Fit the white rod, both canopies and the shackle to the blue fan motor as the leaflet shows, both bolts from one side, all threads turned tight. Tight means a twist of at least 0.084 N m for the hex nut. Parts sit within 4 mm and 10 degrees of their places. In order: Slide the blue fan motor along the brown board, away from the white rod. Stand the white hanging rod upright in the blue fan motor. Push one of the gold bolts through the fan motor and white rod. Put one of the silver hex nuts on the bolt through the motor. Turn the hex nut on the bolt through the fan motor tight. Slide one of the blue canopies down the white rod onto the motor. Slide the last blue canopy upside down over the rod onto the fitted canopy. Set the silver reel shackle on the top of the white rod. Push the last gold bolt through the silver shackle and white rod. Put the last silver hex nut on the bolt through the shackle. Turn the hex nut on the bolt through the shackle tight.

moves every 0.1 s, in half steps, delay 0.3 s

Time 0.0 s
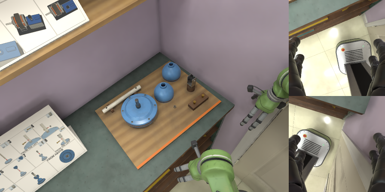C555 R591701359482598511553500585126t518426647i518574647m482574647r482426647e634671289 L524701302491597524596502529126t518574647i518426647m482426647r482574647e554677224

R501500498 L501500498
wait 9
B504502503
B514508511
B527517522
B538524531
B545528536
B548530538
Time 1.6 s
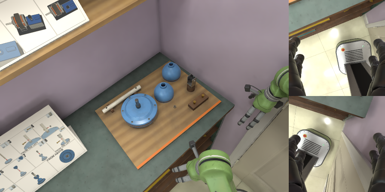C555 R586700360481598511551500586126t518426647i518574647m482574647r482426647e631671291 L521700302489596524595503532126t518574647i518426647m482426647r482574647e552677225

B546529537
B538524531
B528517523
B515509513
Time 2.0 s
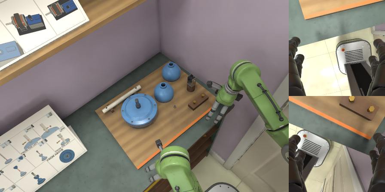C555 R551701370481598508542500591126t518426647i518574647m482574647r482426647e607671304 L492701304488597522591502542126t518574647i518426647m482426647r482574647e535677230

hold
R510498500 L510496500
hold
hold
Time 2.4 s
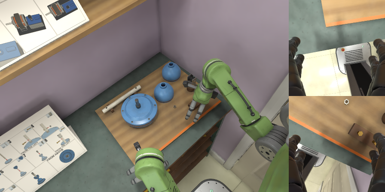C555 R533701372481598508536500593126t518426647i518574647m482574647r482426647e590671311 L478701303487597522588501547126t518574647i518426647m482426647r482574647e524677232

hold
hold
hold
hold
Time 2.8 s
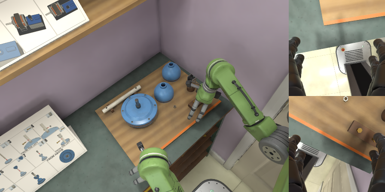C555 R535700372480598508536500593126t518426647i518574647m482574647r482426647e589671312 L480700303486597522588502547126t518574647i518426647m482426647r482574647e524677232

hold
hold
R489506509504484499500t500505500i500495500m500495500r500505500 L495500517502508503500t500494500i500506500m500506500r500494500
R478514517510470497500t500511500i500489500m500489500r500511500 L487502538505518509500t500489500i500511500m500511500r500489500
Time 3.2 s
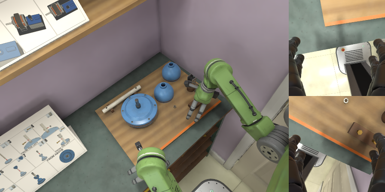C555 R534700372480598508536500593126t518426647i518574647m482574647r482426647e589671312 L479701303486597522588502547126t518574647i518426647m482426647r482574647e524677233

R472516519512464499500t500511500i500489500m500489500r500511500 L474506567508530517500t500489500i500512500m500512500r500488500
R474512518512464499500t500509499i500489499m500489499r500511499 L467506590513542523500t500491500i500511500m500511500r500489500
R478510517513464497500t500506500i500489500m500489500r500511500 L462502601515546529500t500494500i500511500m500511500r500489500
R480508516513464497500t500505500i500489500m500489500r500511500 L464498603517548535500t500495500i500511500m500511500r500489500
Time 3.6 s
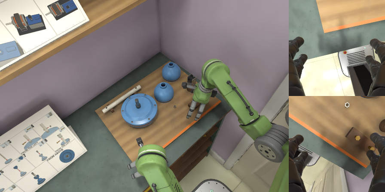C555 R531702374480598509522495597115t518434647i518565647m482565647r482435647e588672314 L478701309484595525592505539115t518565647i518435647m482435647r482565647e522678235

R481506512513464497500t500506500i500488500m500488500r500512500 L461492599520546538500t500495500i500511500m500511500r500489500
R483506511513464497500t500507500i500489498m500489498r500511498 L459486596521544542500t500493500i500511500m500511500r500489500
R483504511513464497500t500508500i500489493m500489493r500511493 L458478589520540548500t500492500i500511500m500511500r500489500
R483502511512464496500t500508500i500488487m500488487r500512487 L456470583521534552500t500491500i500512500m500512500r500488500
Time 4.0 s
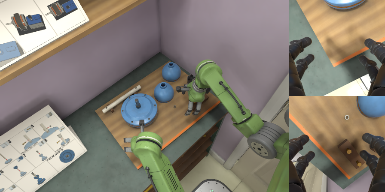C555 R526705379479597512494486599093t518443647i518552647m482552647r482448647e584676317 L469701332475587542597524507093t518557647i518448647m482448647r482552647e516684245

R485502510512464496500t500509497i500488486m500488486r500512486e487518513 L450460572520526558500t500491500i500512500m500512500r500488500e497508505
R486502508512464496500t500509494i500489491m500489491r500511491 L446450561521520562500t500491500i500512500m500512500r500488500
R488500507513464494500t500509490i500489496m500489496r500511496 L451440551521518565500t500492500i500512500m500512500r500488500
R487500506515464496500t500511487i500490499m500490499r500510499 L462430543521516565500t500490500i500506500m500506500r500494500
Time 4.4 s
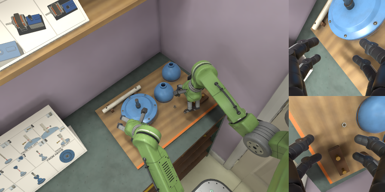C555 R522706381479596515470479593070t518452647i518538640m482538640r482462640e582679320 L460697350463572559584553488073t518548647i518460647m482460647r482540647e513688251

R488502504513464494500t500511490i500494499m500494499r500506499 L475424533521514565500t500488500i500506500m500506500r500494500
R488500504513464494500t500509495i500495500m500495500r500505500 L486418524520512568500t500488500
R491500505513464494500t500507498 L493408513520508568500t500496499i500508498m500508498r500492498
R491500505513464494500t500507499i500498500m500498500r500502500 L498402501522504567500t500488496i500520493m500520493r500480493
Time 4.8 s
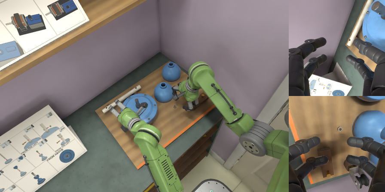C555 R519707383477596519443471577040t518467634i518523631m482523631r482477631e580682321 L448682364445537575544589489046t518535647i518473647m482473647r482527647e512689253

R492500503513464494500t500506500 L511402494524502563500t500496499i500503499m500503499r500497499
R492500503515466493500t500505500 L525404490523502561500t500499501i500493502m500493502r500507502
R494500502515466493500t500502499i500495498m500495498r500505498 L544410491521506559500
R494502502515464493500t500501500i500499500m500499500r500501500 L558420495516510556500
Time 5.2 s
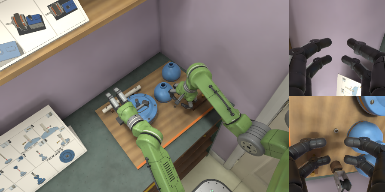C555 R516707385476595522423468555027t518477630i518520631m482520631r482480631e579684322 L447661366440497580497600502020t518522645i518487643m482487643r482513643e513692251

R494504502514464492500i500501500m500501500r500499500 L568440502510514551500e503494490
R494504502514466492500e497512500 L573460509502518544500e502494493
R494506502515466493500 L571486515493520536500
R494508502517466492500 L567506521486520534500e508440478
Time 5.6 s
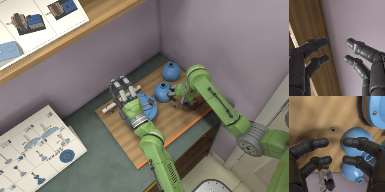C555 R515708386475593526410468528021t518480630i518517630m482517630r482483630e578686322 L457642366453463580457589516032t518524647i518476647m482476647r482524647e514694249

R496506501515466490500 L565528528476520531500
R497510502515466490500 L559556533464518526500
R495514504517466492500 L539572530458512521500
R495516504517468492500 L524580527454506519500
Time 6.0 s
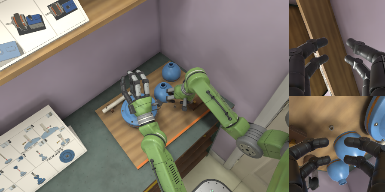C555 R513709387474592529404472500023t518480631i518520630m482520630r482480630e578688322 L471640370473459587438577517033t518524647i518476647m482476647r482524647e515687246

R497514502512474493500 L511572517457500513500e500436497
R497510502509480495500 L503556508466498509500e500470500
R497510502509484495500 L498550504469496506500e500484503
R498512501509484495500 L495548504469496506500e498492507
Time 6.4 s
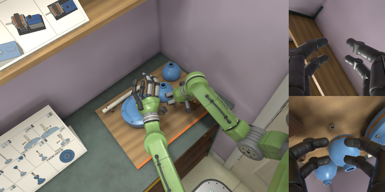C555 R512712388472590533406480473023t518480631i518520630m482520630r482480630e579690320 L479657377485485598428569499033t518524647i518476647m482476647r482524647e516670244

R497514502511480494500 L487556500463492509500e496496508
R498518504512478493500 L479564496456488512500
R497522505514476492500 L475566494450486514500
R495528507515472490500e505502496 L471566492442486513500e489504537
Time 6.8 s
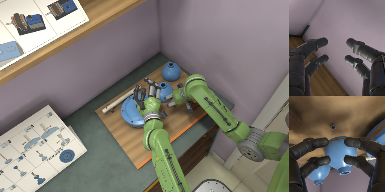C555 R511715389471589535409486460023t518480631i518520630m482520630r482480630e580692320 L479669379482507598424562482033t518524647i518476647m482476647r482524647e516666244

R496526508514474492500e508506491 L468560492434486514500
R498516504509486495500 L471546495432488513500
L480526503433492512500
L489510509437498507500
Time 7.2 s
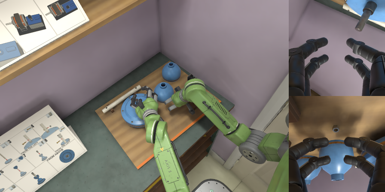C555 R510721391470587538419498442023t518480631i518520630m482520630r482480630e581694318 L472685377471542586422541453033t518524647i518476647m482476647r482524647e514667249

L497498510447502504500
L501494507463502501500
L502494503479502499500
Le493540533
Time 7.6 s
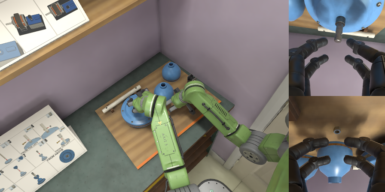C555 R510722391470587540421500439023t518480631i518520630m482520630r482480630e582694318 L468691378463574557422509438033t518524647i518476647m482476647r482524647e510662267

L502498496497500500500
hold
hold
hold
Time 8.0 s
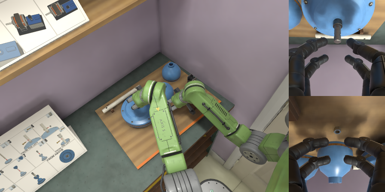C555 R510722391470587540421500439023t518480631i518520630m482520630r482480630e582694318 L468690379464581547421500439033t518524647i518476647m482476647r482524647e508656276

Re498498501 L490512510e494510515
Re498496501 L482524522e490520526
Re500496500 L482528522e490524526
R502500499e500496500 L485528517e490524520
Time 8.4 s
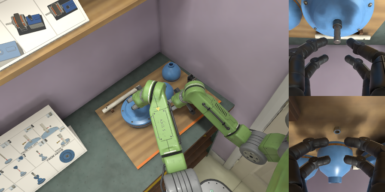C555 R510722391470587540421500439023t518480631i518520630m482520630r482480630e582694318 L468691379464581546421500438033t518524647i518476647m482476647r482524647e508656276

L488528514e492518516
L489526511e493510513
Re498500501 L494514505e496506508
L498502501
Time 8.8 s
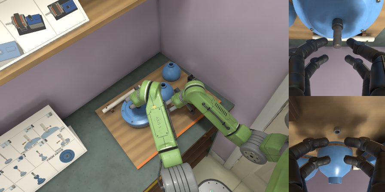C555 R510722391470587539421500439023t518480631i518520630m482520630r482480630e582694317 L464697384464581546421500438033t518524647i518476647m482476647r482524647e506661281

hold
Lt500497500i500503500m500503500r500497500
Lt500495500i500505500m500505500r500495500
Lt500495500i500505500m500505500r500495500
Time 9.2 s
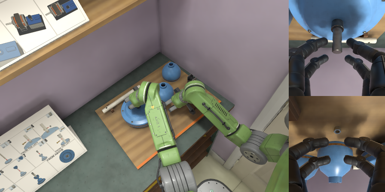C555 R510722391469587540421500439023t518480631i518520630m482520630r482480630e582694317 L462700386464581546421500438033t518524647i518476647m482476647r482524647e505662283

Lt500495500i500505500m500505500r500495500
Lt500495500i500505500m500505500r500495500
Lt500495500i500505500m500505500r500495500
Lt500495500i500505500m500505500r500495500
Lt500499500i500505500m500505500r500495500
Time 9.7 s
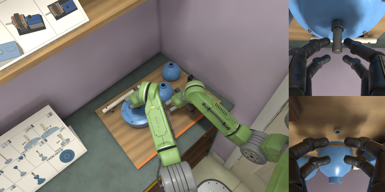C555 R510722391470587540421500439023t518480631i518520630m482520630r482480630e582694317 L463700386464581546421500438022t518518647i518481647m482481647r482519647e505662283

Li500502500m500505500r500495500
Li500500499m500505500r500495500
Lm500505500r500495500
Lm500505500r500495500
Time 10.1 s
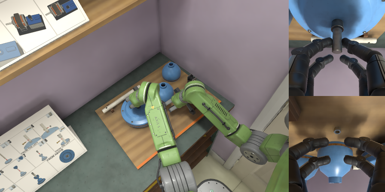C555 R510722391470587540421500439023t518480631i518520630m482520630r482480630e582694317 L462700385464581546421500438013t518514647i518485647m482487647r482513647e505662283

Lt500495498i500507498m500506497r500494497
Lt500487495i500518493m500516492r500484492
Lt500484493i500521490m500519489r500481489
Li500520491
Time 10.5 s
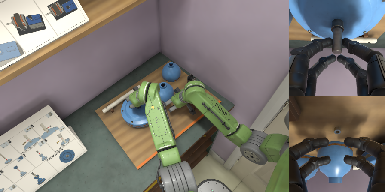C555 R510722391470587540421500439023t518480631i518520630m482520630r482480630e582694317 L462700386464581546421500438014t518515647i518485646m482492647r482508647e505662283

Li500520491
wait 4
L502500496
hold
Lt500484493i500521490m500520489r500480489
Lt500481491i500525487m500524486r500476486
Lt500478489i500529484m500528483r500472483
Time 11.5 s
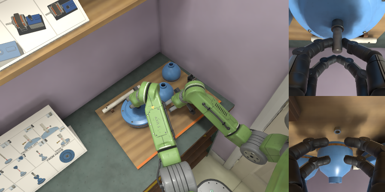C555 R510722391470587539421500439023t518480631i518520630m482520630r482480630e582694317 L463700385464581547421500438009t518513646i518488646m482495645r482505645e505662283

Lt500475485i500535478m500533477r500467477
L502500496t500472484i500538475m500536474r500464474
Lt500471483i500539473m500537472r500463472
hold
Lt501472483
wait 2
L502494496
L502486496
L502480499
L503474498
L502468496
L502464496
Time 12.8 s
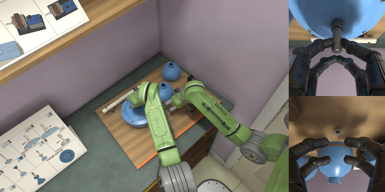C555 R510722391470587539421500439023t518480631i518520630m482520630r482480630e582694317 L463700385464581546421500439006t519511646i518489645m482495645r482505645e505662282

L503462498
hold
hold
hold
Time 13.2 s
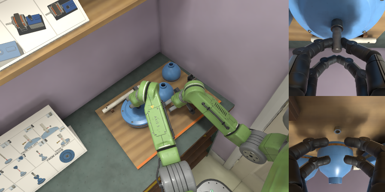C555 R509722392470587539421500439023t518480631i518520630m482520630r482480630e582694317 L462700385464581546421499439006t519511646i518489646m482495645r482505645e505662282

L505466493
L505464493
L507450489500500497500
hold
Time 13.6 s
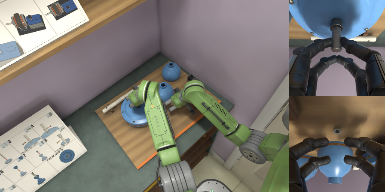C555 R509722392470587539421500439023t518480631i518520630m482520630r482480630e583694317 L462699386463581546421500438006t521510645i518488646m482495645r482505645e506662282

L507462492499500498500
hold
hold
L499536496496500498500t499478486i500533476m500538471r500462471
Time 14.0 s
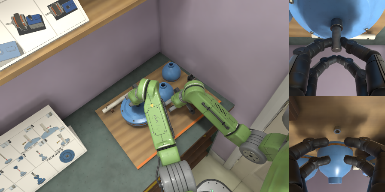C555 R509722392470587539421500439023t518480631i518520630m482520630r482480630e583694317 L462695385464581547421500438006t520510645i518488647m482495645r482505645e505661282

Lt499509504i500491504m500491502r500509502
L497516502500506500500t499514504i500486504m500486502r500514502
L501504502502512503500t499519503i500480503m500481501r500519501
L503502500502516503500i500478503m500484501r500516501
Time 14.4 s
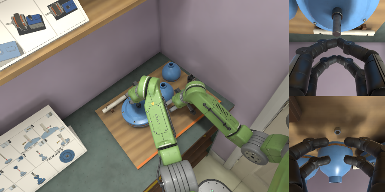C555 R510722391469587540421500439023t518480631i518520630m482520630r482480630e582694317 L463692385464580547421500438000t520505643i518495643m482495645r482505645e505660283

L502498499504516502500i500487501m500491500
L503496500507516502500i500496500
L501496502505516503500
L500496503505516503500
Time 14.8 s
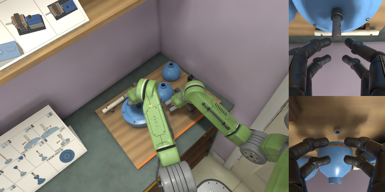C555 R510722391470587539421500439023t518480631i518520630m482520630r482480630e582694317 L463693386466579551417500444028t519523647i518479647m482479647r482521647e505661282

L500496503505516503500
L500496503504516502500
L501494502504514502500
L503494500504508502500
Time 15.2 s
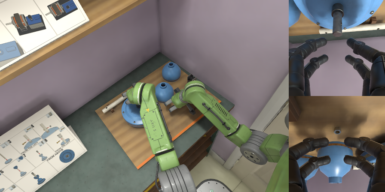C555 R510722391469587540421500439023t518480631i518520630m482520630r482480630e582694317 L463692388471576558411500455035t518525647i518474647m482475647r482525647e504662280

hold
hold
hold
L498514504499502498500t500495500i500505500m500505500r500495500
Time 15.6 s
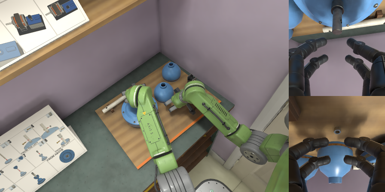C555 R510722391470587540421500439023t518480631i518520630m482520630r482480630e582694317 L463692388476574562407500464035t518525647i518474647m482475647r482525647e504663279

L496530511
L496536511t500495500i500505500m500505500r500494500
L498536507t500495500i500505500m500505500r500494500
L501536502i500505500m500504500
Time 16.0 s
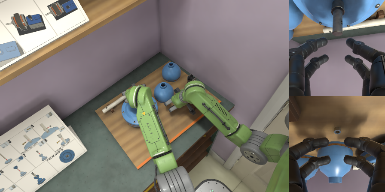C555 R510722391469587540421500439023t518480631i518520630m482520630r482480630e582694317 L463694389477575562406500465030t518522647i518477647m482477647r482523647e503664279

L502534499t500492497i500511496m500511496r500489496
L502534496t500499500i500502500m500502500r500499500
L502532496
L500520497i500497502
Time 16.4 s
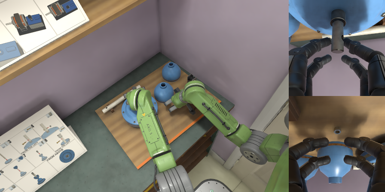C555 R510722391470587540421500439023t518480631i518520630m482520630r482480630e582694317 L462702391477575562406500465018t518516647i518483647m482483646r482516647e503666280

L500504497
hold
Lt500497500i500503500m500502500r500497500
Lt500495500i500505500m500505500r500495500
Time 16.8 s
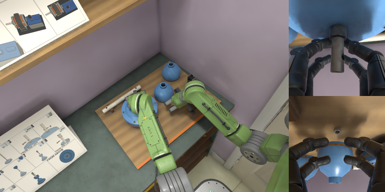C555 R510722391470587540421500439023t518480631i518520630m482520630r482480630e582694317 L462708391477575562406500465016t518516647i518484647m482485646r482516647e503668280

Lt500495500i500505500r500495500
Lt500495500i500505500m500505500r500494500
Lt500495500i500505500m500505500r500494500
Lt500495500i500505500m500505500r500494500
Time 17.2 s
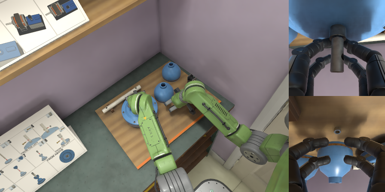C555 R510722391470587540421500439023t518480631i518520630m482520630r482480630e582694317 L462708391477575562406500465009t518512647i518487647m482487647r482513647e503668279

Lt500496500i500505500m500505500r500495500
L504498492t500496498i500507497m500506497r500493497
L504498486t500486493i500521489m500520490r500479489
L506498485t500490496i500513494m500513494r500486494
